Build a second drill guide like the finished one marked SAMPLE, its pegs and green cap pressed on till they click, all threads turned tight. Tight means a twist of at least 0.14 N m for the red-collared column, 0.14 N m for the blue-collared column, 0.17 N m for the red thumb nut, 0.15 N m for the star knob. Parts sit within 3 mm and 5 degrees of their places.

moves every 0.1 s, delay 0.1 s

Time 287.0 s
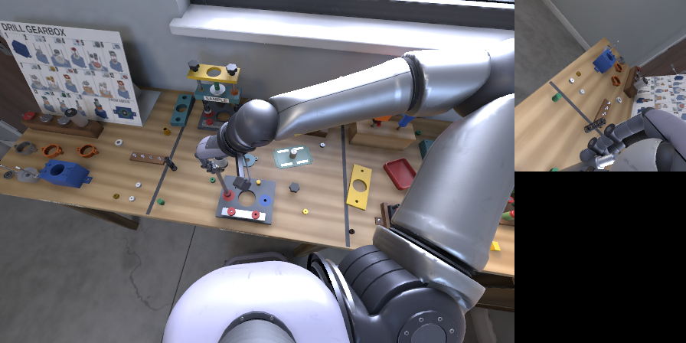C563 R474604306499600500404499527003t512531604i520545605m505548605r492536547e568539299 E494563

hold
R500499500t501511496i499495498m499492496
Rt501512496
hold
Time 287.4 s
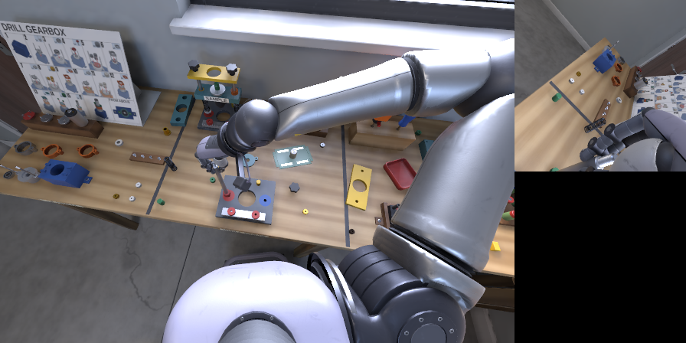C563 R474604306499600500404499527003t512530604i520545605m505548605r492536547e568539299 E494563

Rt501513496i498494498m500492496
Rt502515495i498493498m500491496
hold
Rt501513495i498494498m500492496
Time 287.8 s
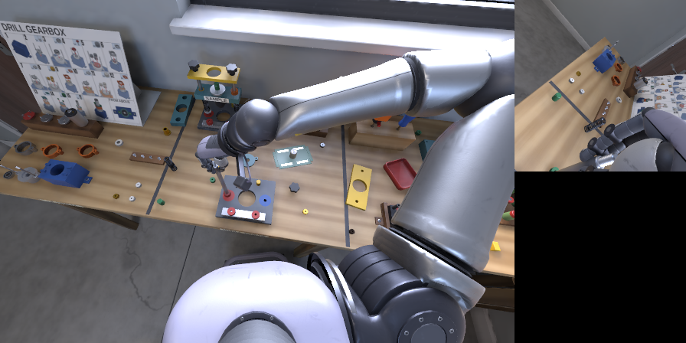C563 R474604306499600500404499527003t512531604i521545606m505548605r492536547e568539299 E494563

Rt501508497i499496498m500494497r500501500
R500500499t500505499i499497499m500495498
Rt500504499i499498499m500496498r500500501
R500501499r500499502
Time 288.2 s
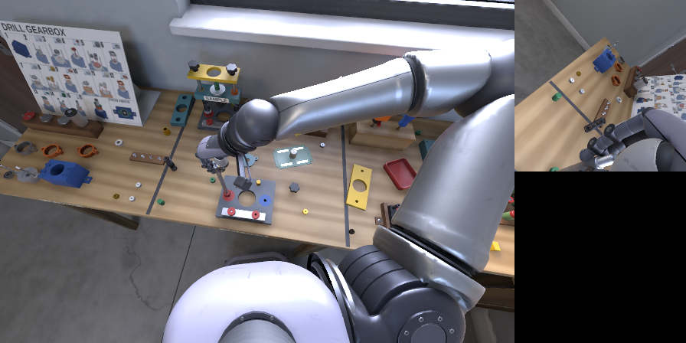C563 R474604306499600500404499527004t512530605i521545606m505548605r492537547e568539299 E494563

R500502499t500504499i499499500m500497499
R500503499t500503499r500499503
Rm500498499
Rr500499503
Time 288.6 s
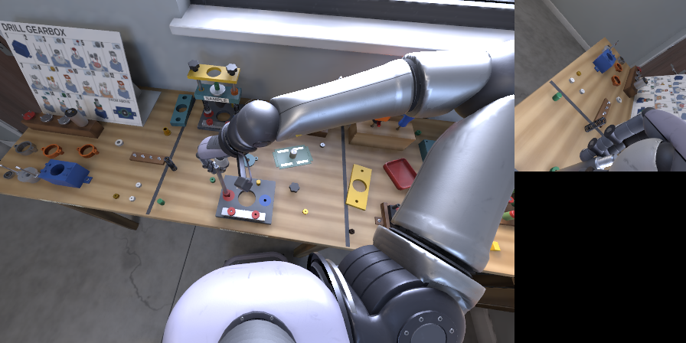C563 R474604306499600501404499527005t512529605i520545606m505548605r492535550e568539299 E494563

Rt501503499
R499502500
Rt501504499i500498499r500500501
Rt501508498i499497499m500497499
Rt501511497i499496498m500496498r500501498
Rt501513496i499495498m500495498r500500498
R499499500t501511496r500500498
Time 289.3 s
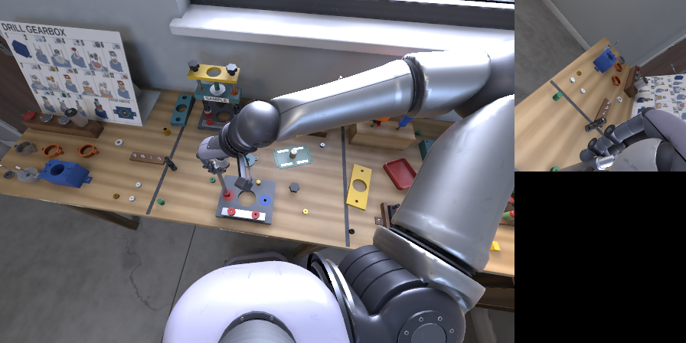C563 R474605307499600501404499527004t513530605i520545606m505547605r492535552e568539299 E494563

R500496499r500500498
R501496499t500510497
R502496498r500500498
R502498498m500494497r500501498
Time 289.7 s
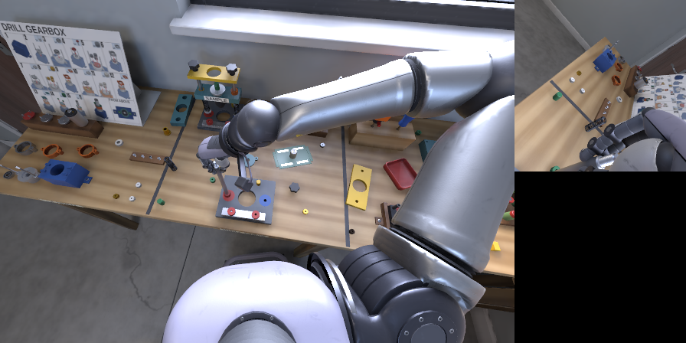C563 R475604306499600500404499527003t513530604i521545606m505548605r492535549e569539298 E494563

hold
R500499499t501508497i498496498m500495498
Rt501506498i499497499m499496499
Rt501505498i499498499m499497499r500500501
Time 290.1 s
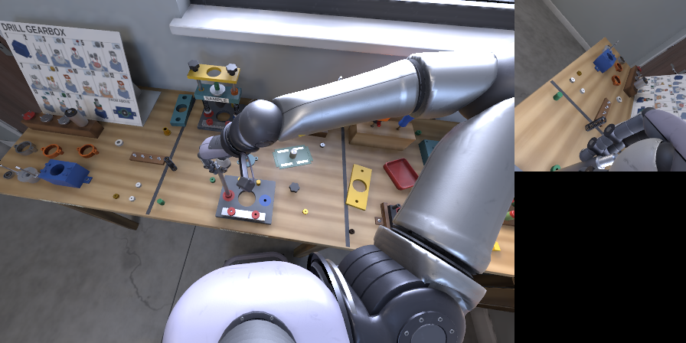C563 R475604306499600500404499527004t513530605i521545605m506548605r492536547e570539298 E494563

Rt501507498i499497499m500496498
Rt501510497i499495498m500495497
R498499502t501513496i498494498m500493497
R498499504t501515494i498493497m499492496r500500499
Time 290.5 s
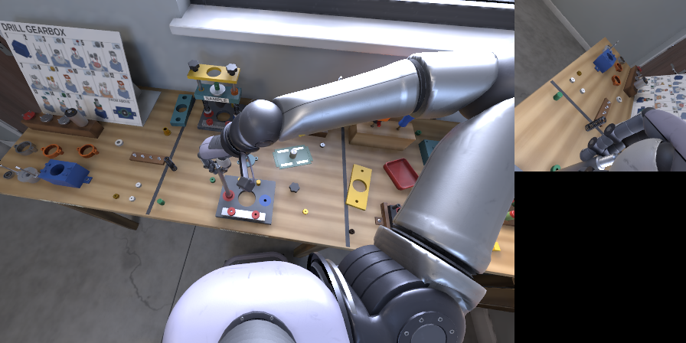C563 R475604306499600500404499527004t513530604i520545606m505548605r492536548e570539298 E494563

R497499504
Rt501513495
Rt501514495
Rt501515494i498492497
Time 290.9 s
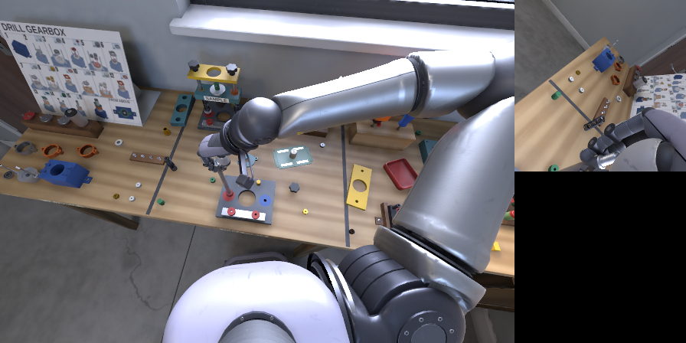C563 R475604307499600500404499527002t513531604i520545605m504547605r492536547e569539298 E494563

Rt501516494m500492496
hold
Rm500491496
R498500500
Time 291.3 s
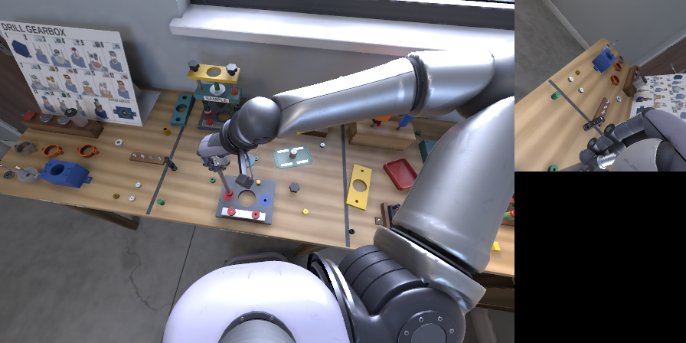C563 R475604307499600500404499527001t513532604i520544605m504547605r492536547e569539298 E494563

R497500500t501514495i498494498m501491496
hold
Rt500512496i498495498m501493497
Rt500509497i498496499m500493497
